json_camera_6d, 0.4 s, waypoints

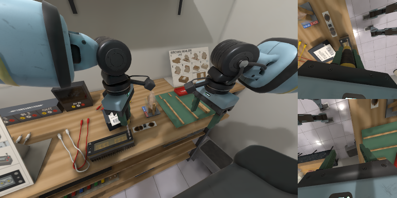R 195 64 366, 0 78 63, -36 -58 73, 75. L -81 66 348, 1 77 64, -16 63 -76, 29. Base. Head -21 39. Camera 471, 0 -77 -63
{"right": {"position": [0.195, 0.064, 0.366], "rotation": [-0.933, 0.225, -0.282, -0.360, -0.583, 0.728], "gripper": 0.075}, "left": {"position": [-0.081, 0.066, 0.348], "rotation": [0.987, 0.097, -0.131, -0.163, 0.628, -0.761], "gripper": 0.029}, "base": [0.000, 0.000, 0.000], "head": [-0.368, 0.684]}

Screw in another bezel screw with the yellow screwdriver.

{"right": {"position": [0.194, 0.063, 0.365], "rotation": [-0.937, 0.213, -0.275, -0.348, -0.585, 0.733], "gripper": 0.075}, "left": {"position": [-0.081, 0.071, 0.352], "rotation": [0.996, 0.049, -0.068, -0.084, 0.635, -0.768], "gripper": 0.000}, "base": [0.000, 0.000, -0.001], "head": [-0.370, 0.681]}
